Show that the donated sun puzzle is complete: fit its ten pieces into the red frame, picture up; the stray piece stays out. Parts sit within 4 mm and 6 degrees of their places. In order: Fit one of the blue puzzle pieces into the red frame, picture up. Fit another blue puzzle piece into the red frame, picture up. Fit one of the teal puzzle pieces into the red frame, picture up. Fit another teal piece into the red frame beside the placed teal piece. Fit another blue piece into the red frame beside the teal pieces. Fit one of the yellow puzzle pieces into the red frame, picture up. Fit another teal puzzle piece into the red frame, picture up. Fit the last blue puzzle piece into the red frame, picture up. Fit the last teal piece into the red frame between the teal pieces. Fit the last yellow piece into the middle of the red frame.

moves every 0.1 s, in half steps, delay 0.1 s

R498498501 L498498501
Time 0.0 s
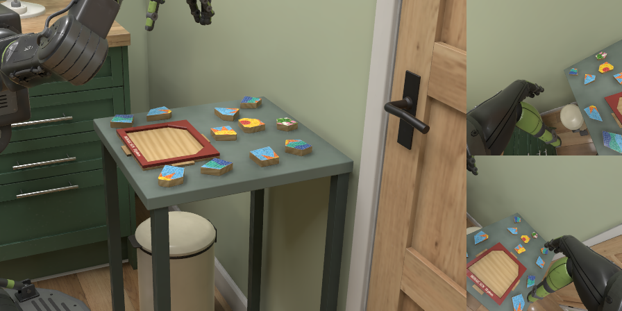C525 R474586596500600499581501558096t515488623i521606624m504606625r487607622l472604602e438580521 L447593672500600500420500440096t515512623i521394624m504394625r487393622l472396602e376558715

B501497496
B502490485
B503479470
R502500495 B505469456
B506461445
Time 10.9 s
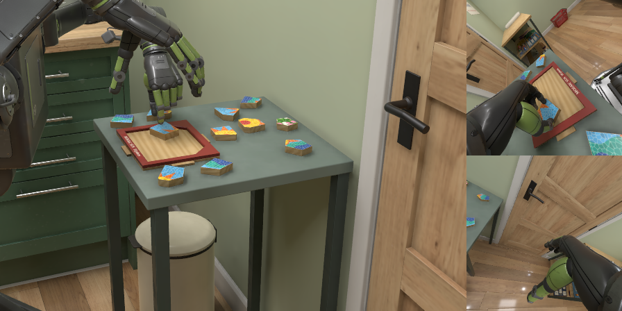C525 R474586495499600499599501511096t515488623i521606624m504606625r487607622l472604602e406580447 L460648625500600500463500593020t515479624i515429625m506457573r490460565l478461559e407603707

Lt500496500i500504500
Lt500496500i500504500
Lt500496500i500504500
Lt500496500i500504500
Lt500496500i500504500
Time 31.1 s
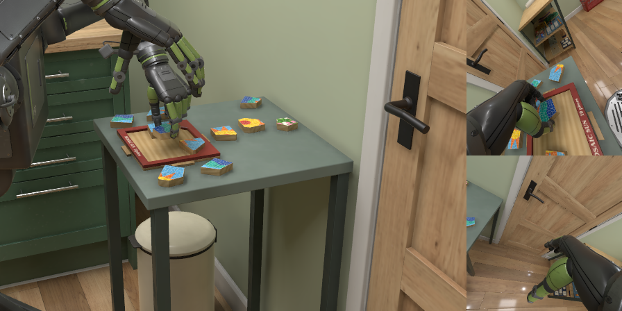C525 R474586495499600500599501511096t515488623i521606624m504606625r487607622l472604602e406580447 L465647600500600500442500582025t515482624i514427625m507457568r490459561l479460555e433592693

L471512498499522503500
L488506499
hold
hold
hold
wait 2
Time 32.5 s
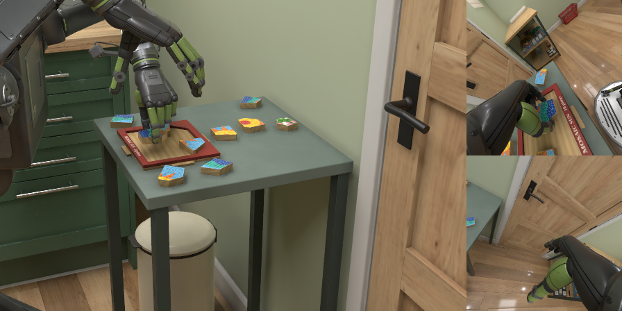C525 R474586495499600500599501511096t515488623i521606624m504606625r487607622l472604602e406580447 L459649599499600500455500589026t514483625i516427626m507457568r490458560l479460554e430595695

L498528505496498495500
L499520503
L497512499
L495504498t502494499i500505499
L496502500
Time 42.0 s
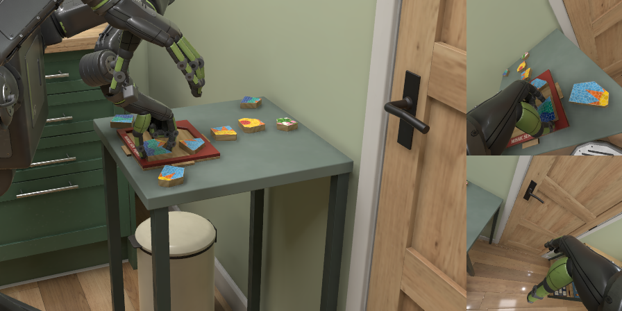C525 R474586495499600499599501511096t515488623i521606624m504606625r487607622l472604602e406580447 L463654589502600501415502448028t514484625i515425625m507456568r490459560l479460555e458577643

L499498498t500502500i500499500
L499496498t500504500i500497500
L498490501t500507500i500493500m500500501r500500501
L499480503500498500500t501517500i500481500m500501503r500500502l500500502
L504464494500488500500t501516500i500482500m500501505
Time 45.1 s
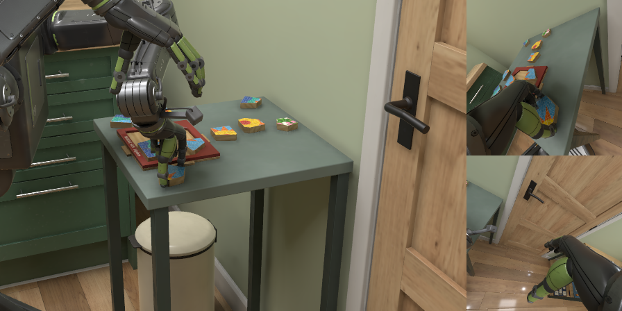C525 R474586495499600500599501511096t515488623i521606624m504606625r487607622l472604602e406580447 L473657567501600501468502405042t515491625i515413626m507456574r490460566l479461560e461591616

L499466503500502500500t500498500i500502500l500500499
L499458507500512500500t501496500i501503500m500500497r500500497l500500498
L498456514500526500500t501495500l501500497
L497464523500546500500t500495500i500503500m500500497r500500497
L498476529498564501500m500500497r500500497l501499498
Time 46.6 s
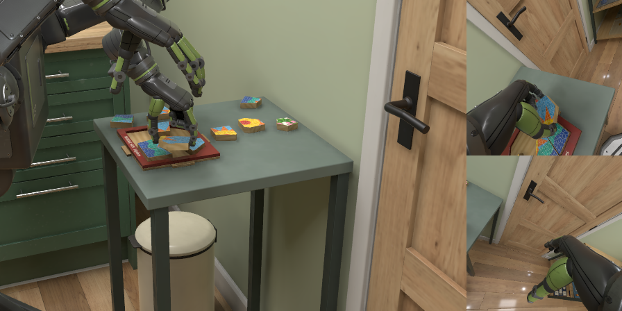C525 R474586495499600500599501511096t515488623i521606624m504606625r487607622l472604602e406580447 L473646585500600501402500522040t515490625i515414626m507456568r490459560l479459555e452582667

L497498532498576501500e444512579
L497498532498576501500e449516565
L499500531500572500500
L500502529499566498500
L498508521498550501500
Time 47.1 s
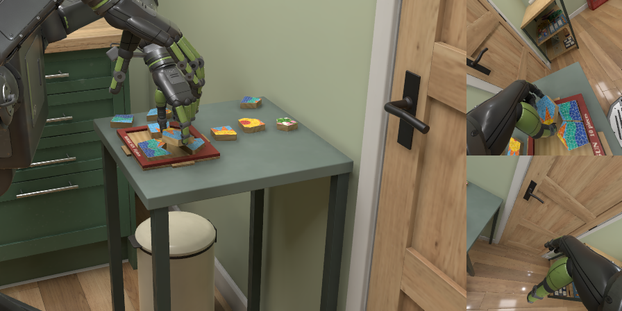C525 R474586495499600500599501511096t515488623i521606624m504606625r487607622l472604602e406580447 L472646594499600500439499580040t515490625i515414626m507456568r490459560l479459555e439587687

L500512513498532501500
L499510507500516500500
hold
hold
hold
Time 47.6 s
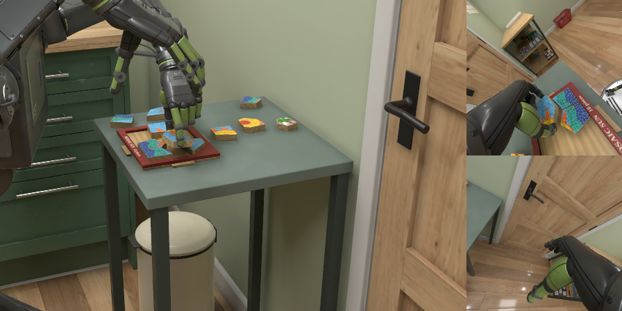C525 R474586495499600500599501511096t515488623i521606624m504606625r487607622l472604602e406580447 L472649597499600500462500593040t515490625i515414626m507456568r490459560l479459555e437591690

L495506503502500490500
L491512504505500482500t501495500m500500499r500499499
L494508505
hold
hold
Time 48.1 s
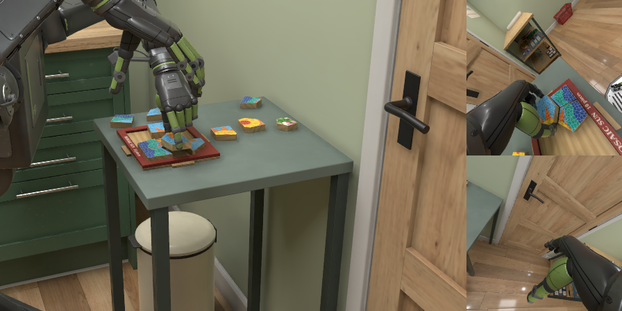C525 R474586495499600500599501511096t515488623i521606624m504606625r487607622l472604602e406580447 L471650597507600502462501593040t515490625i515414626m507456567r490458560l479459555e436591691

L500500500501500497500
L500502500
L498504501
L499506503
L499506503
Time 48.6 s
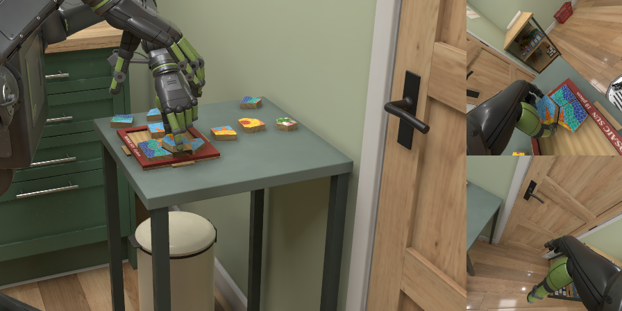C525 R474586495499600500599501511096t515488623i521606624m504606625r487607622l472604602e406580447 L472651597508600503462500593040t515490625i515414626m507456567r490458560l479459555e436591690

L501506502
hold
L498500501
hold
hold
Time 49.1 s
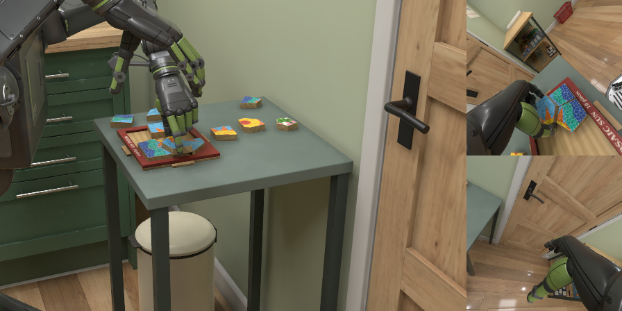C525 R474586495499600500599501511096t515488623i521606624m504606625r487607622l472604602e406580447 L472653597508600503462500593040t515490625i515414626m507456567r490458560l479459555e436592690

L500500504500502500500
L498504505498502501500
L497506503
L499506503
L501506502
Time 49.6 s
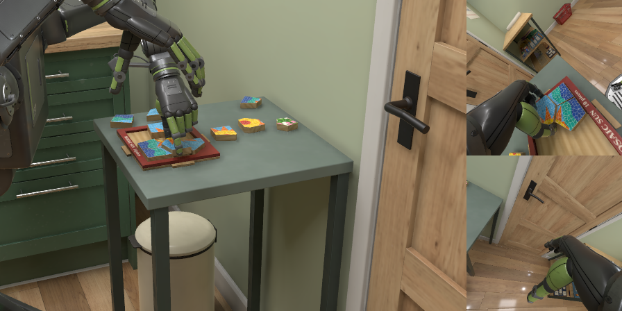C525 R474586495499600500599501511096t515488623i521606624m504606625r487607622l472604602e406580447 L471654598507600502463501593040t515490625i515414626m507456567r490458560l479459555e436593691

L500506500
L498504501
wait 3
L500500500t500498500i500502500
Lt500501500i500501500
L501498497t500502500i500498500
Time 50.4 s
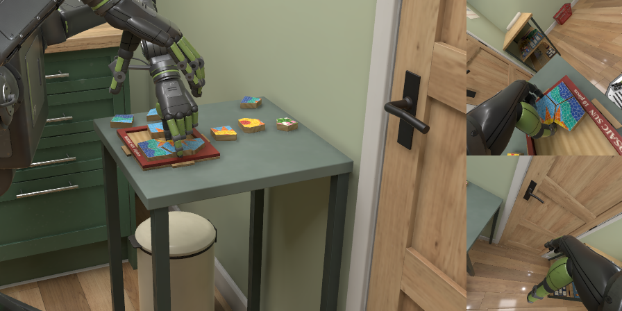C525 R474586495499600500599501511096t515488623i521606624m504606625r487607622l472604602e406580447 L472655597507600502463501593040t515490625i515414626m507456567r490458560l479459555e436594691

L501496497t500504500i500495500
L499488503
L499478507i500499500e493484503
L508464516500502500500t500502500i501500500m500500503r500500502l500500502e487478506
L524454529501506502500t500502500i501500500m500500505r500502503l500502503
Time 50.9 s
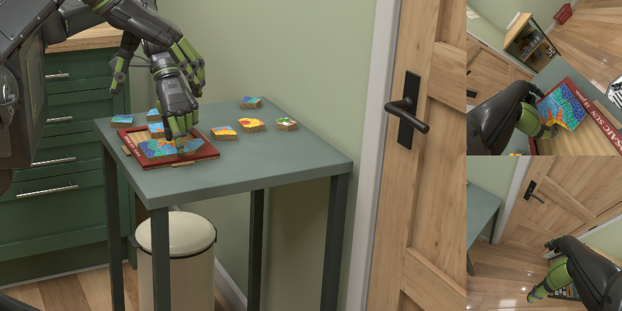C525 R474586495499600500599501511096t515488623i521606624m504606625r487607622l472604602e406580447 L472653597507600502463501593046t515495625i515409626m507456567r490458560l479459555e436592691

L549460548500508504500t500502500i500499500m500500505r500502503
L568474566499512507500m500500504r500501503l501501503
L576488573499514507500
L578496574498514505500r500500502
L575502571498512505500l500500501
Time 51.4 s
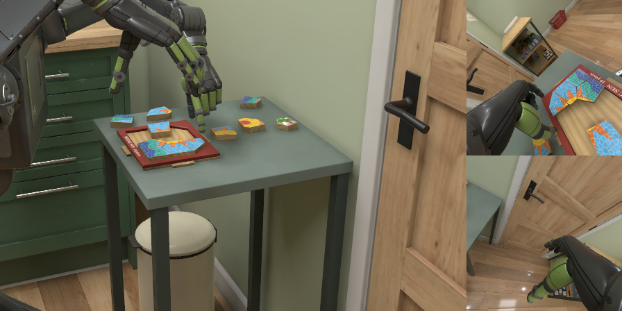C525 R474586495499600499599501511096t515488623i521606624m504606625r487607622l472604602e406580447 L486645611503600501471500596049t515497625i515409626m507456573r490460564l479461559e433593693

L567508564500512504500
L549514548501508502500e519508485
L529514529501504502500
L513508514500502500500
hold
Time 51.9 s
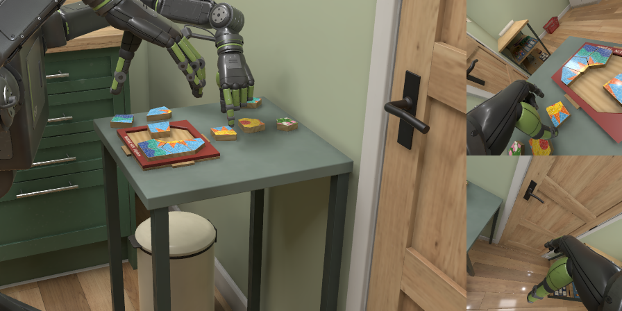C525 R474587495499600500599501511096t515488623i521606624m504606625r487607622l472604602e406580447 L501648625499600500479500598049t515497625i515409626m507456574r490460565l479461560e437598691

hold
hold
hold
L482520499499496498500t500497500i500504500
L470540496497492499500
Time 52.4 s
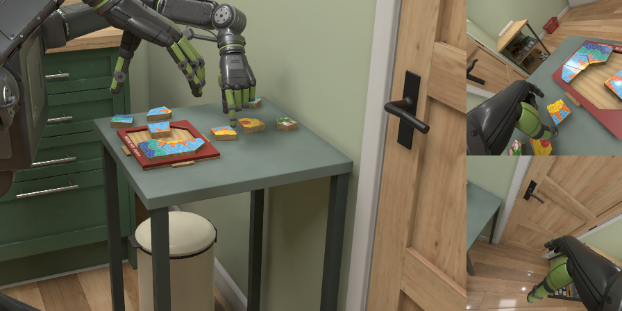C525 R474586495499600499599501511096t515488623i521606624m504606625r487607622l472604602e406580447 L502648625499600500479500598049t515497625i515409626m507456574r490460565l479461560e437598690

L475540498t500497500i500504500
L489526501t500497500i500504500
L498514501t500497500i500504500
L501508502i500504500
Lt500497500i500504500
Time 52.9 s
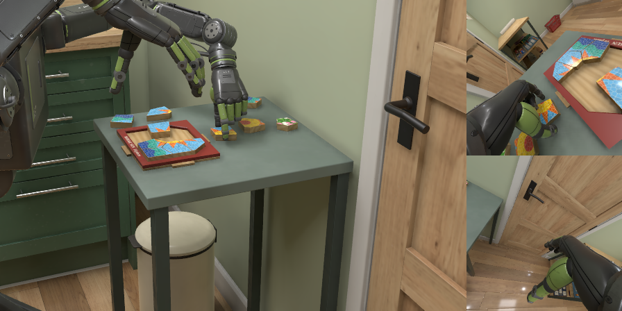C525 R474586495499600499599501511096t515488623i521606624m504606625r487607622l472604602e406580447 L498657625499600499476501597040t515492625i515416626m507456574r490460565l479461560e434602693

Li500505500
Lt500497500i500505500
Lt500497500i500505500
Lt500497500i500505500
Lt500497500i500505500
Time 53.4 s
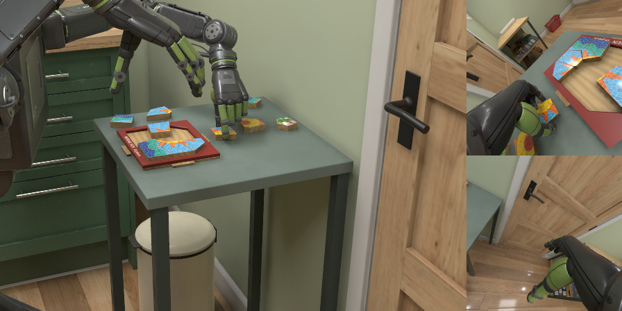C525 R474586495499600499599501511096t515488623i521606624m504606625r487607622l472604602e406580447 L498657625499600499476501597033t515488625i515423626m507456574r490460565l479461560e434602693

Lt500496500i500506500
Lt500500499i500501500
Lt500496499i500504499r500499500l500500499
L498496501t500495500i500505499m500500497r500499498l500500498
L498482501t500494500i500506499r500500497l501500497
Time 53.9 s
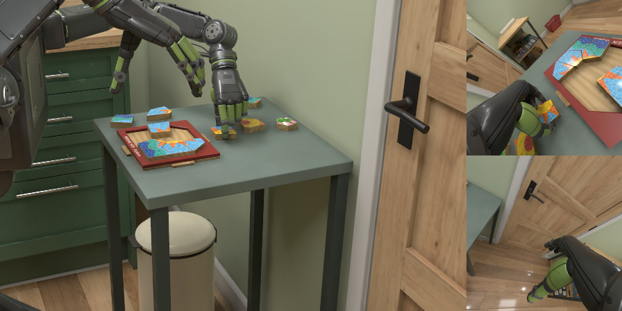C525 R474586495499600499599501511096t515488623i521606624m504606625r487607622l472604602e406580447 L498657625499600499476501597030t515487624i515427625m507456574r490460565l479461559e434602693

L497466499499502498500t500494500m500500497r500500497
L492458497499512498500i501506499m500500497r500500497l501499498
L485458496500526500500m500500497l500499498
L476466491500546500500r500499498e522486481
L469478486502564499500
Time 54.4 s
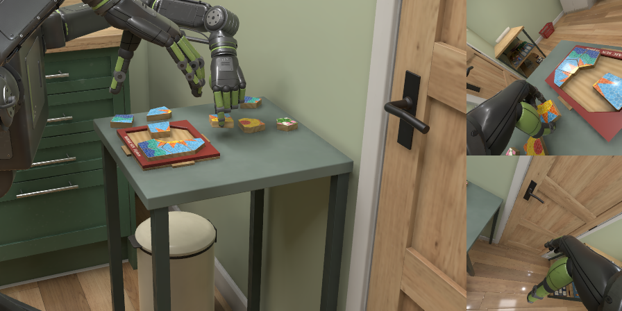C525 R474586495499600499599501511096t515488623i521606624m504606625r487607622l472604602e406580447 L496648624500600499490501600029t515486625i515427625m507456568r490460561l479460555e435600693

L466490483502572499500
L464498484501574502500
L464498484501576502500e537502461
L464498484502576499500e536496459
L464500484502576499500e535500457
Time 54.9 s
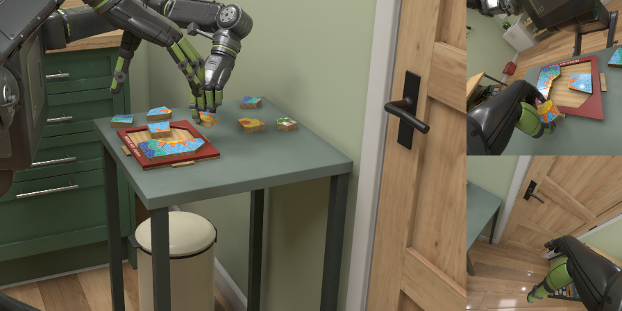C525 R474586495499600499599501511096t515488623i521606624m504606625r487607622l472604602e406580447 L487646619499600500555501583029t515486625i515427625m507456568r490459560l479460555e444600684

L462500484500574500500e532500459
L465500485501570502500e526496461
L467502486503564501500
L476508491500548500500
L485514496500528500500
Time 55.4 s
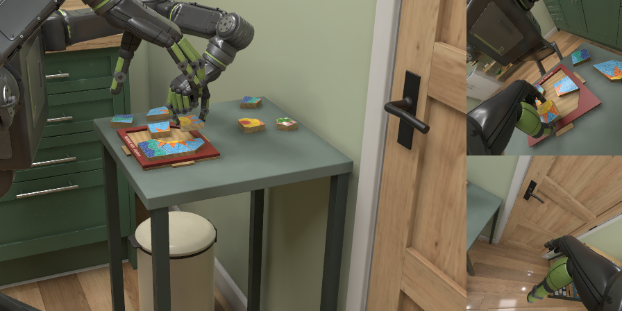C525 R474586495499600500599501511096t515488623i521606624m504606625r487607622l472604602e406580447 L478647615499600501594500533029t515486625i515427625m507456568r490459560l479460555e452600673

L493510499500512500500
L496502502500504500500
L498498501
L498498501
L498500501
L496506500496498502500
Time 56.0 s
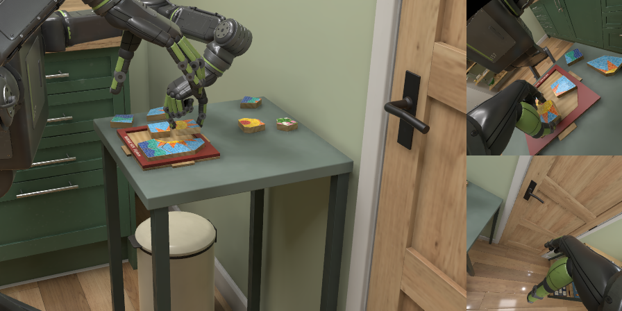C525 R474586495499600499599501511096t515488623i521606624m504606625r487607622l472604602e406580447 L476649614499600501597500524029t515486625i515427625m507456568r490459560l479460555e453601671

L494512501495496503500
L494524501
L498530501
L502520499
L504506498497500499500
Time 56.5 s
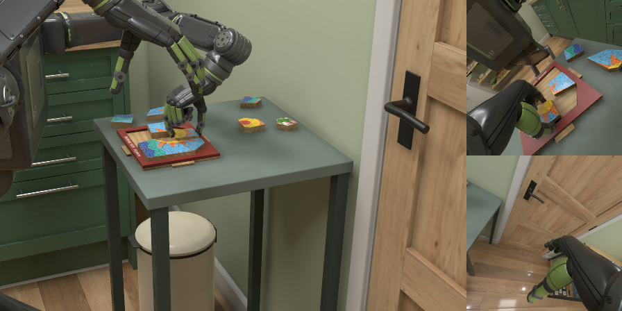C525 R474586495499600499599501511096t515488623i521606624m504606625r487607622l472604602e406580447 L476655614498600499597502526029t515486625i515427625m507456568r490459560l479460555e452604672

L503502501
L501502502
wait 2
L501502502t500497500i500503500
L502500504t500501500i500501500
L503500503t500503500i500498500
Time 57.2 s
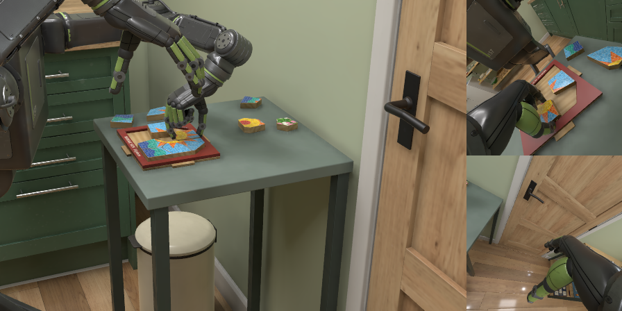C525 R474586495499600500599501511096t515488623i521606624m504606625r487607622l472604602e406580447 L476655614499600498597502526029t515485624i515427625m507456568r490459560l479460555e453605672

L503498503t500505500i500496500
L498490501t500510500i500488500m500500502r500500501l500500501
L494480501t500510500i500488500m500500504r500501503l500500502e500484500
L494468501t500502500i500493500m500500505r500502503
L496458502t500498500i500499500r500501503l500500502
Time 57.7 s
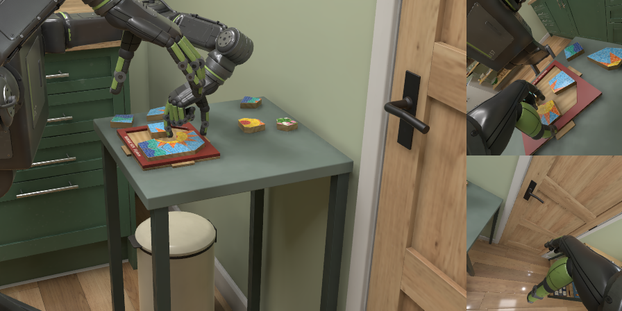C525 R474586495499600499599501511096t515488623i521606624m504606625r487607622l472604602e406580447 L477653614499600498597502526044t515495625i515415626m507456570r491459562l479460556e453604672

L496450502t500497500m499500502l500500502
L498448501t500498500r500500502
L498466501m500500501
Lr499499501l500501501
hold
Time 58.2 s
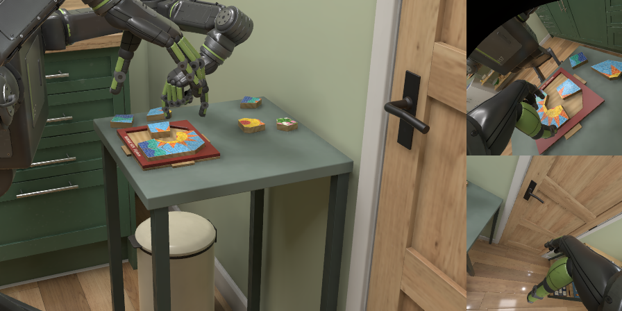C525 R474586495499600500599501511096t515488623i521606624m504606625r487607622l472604602e406580447 L477642614499600497597502526042t515492625i515414626m506456574r491461565l478460559e453599672

hold
B497503500
B487510499
B474520499
B464528499
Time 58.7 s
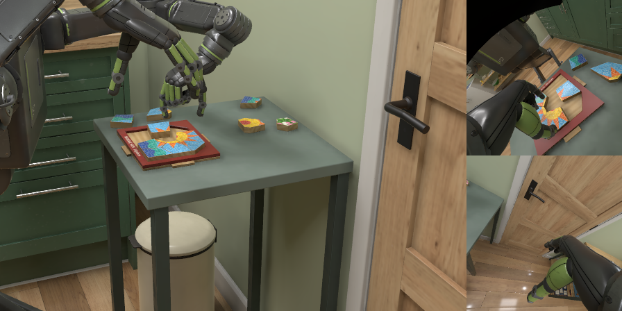C525 R472587496498600500599502511096t515488623i521606624m504606625r487607622l472604602e404580449 L474642615498600498597503526042t515492625i515414626m506456574r490460566l478461559e450599673

B461531499
B463529498
B472522499
B485512499
hold
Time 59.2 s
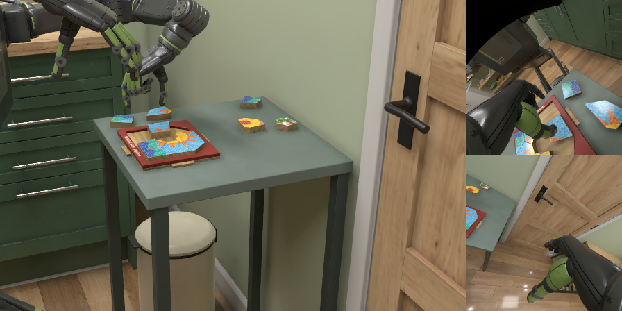C525 R448585510500600499599500510096t515488623i521606624m504606625r487607622l472604602e383580461 L452641628499600497597502525042t515492625i515414626m506456574r490460566l478461559e431599685

hold
hold
hold
hold
hold
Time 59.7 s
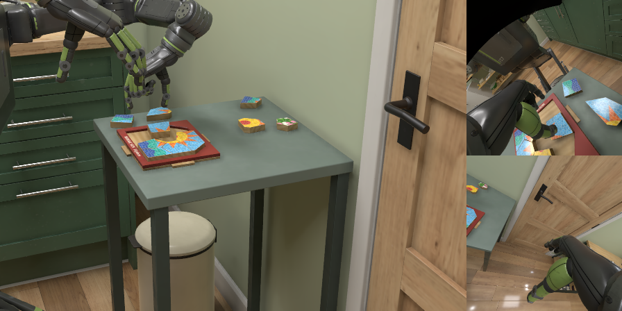C525 R450587509499600500599501510096t515488623i521606624m504606625r487607622l472604602e382580462 L454642627498600498597502525042t515492625i515414626m506456574r490460566l478461559e430599686

hold
hold
hold
L495500504500502500500t500502500i500498500
L482504513500508500500
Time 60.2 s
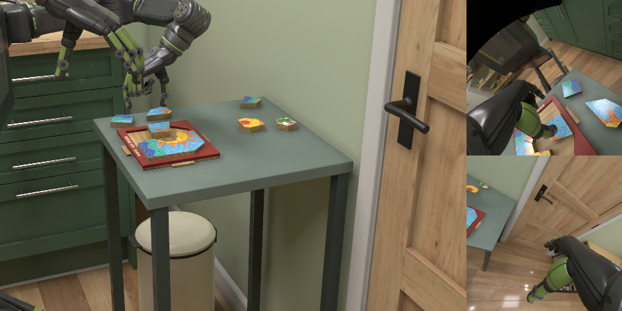C525 R450586509499600500599501510096t515488623i521606624m504606625r487607622l472604602e382580462 L453642627498600498597502525042t515492625i515414626m506456574r490460566l478461559e430599686

L464510523502518499500
L442514538503530497500e477484532
L428518549503540497500e468468541
L438518542504534498500e476472529
L459516526503520501500e487488515
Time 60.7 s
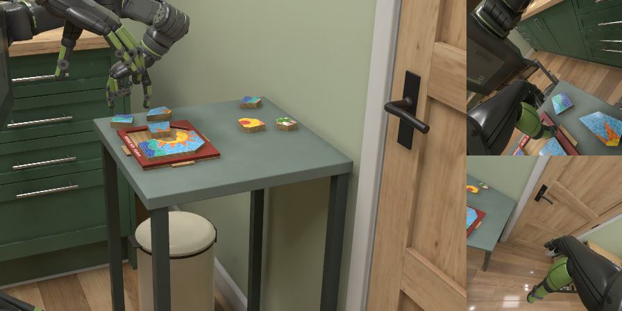C525 R450586509499600500599501510096t515488623i521606624m504606625r487607622l472604602e382580462 L441646636500600500600500501044t515494625i515412626m506456574r490460566l478461559e425596693

L481510511501510502500
hold
L499498503
L499498503
L498502505t500496500i500503500
